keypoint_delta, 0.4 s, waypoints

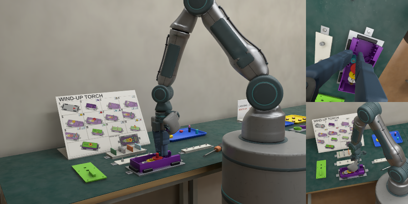R 35 399 1228, -1 100 0, 55 0 -84, 14. Base. Camera 1245, 0 15 99, 100 2 0

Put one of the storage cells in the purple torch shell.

R501500501492499508503499491 B500500500
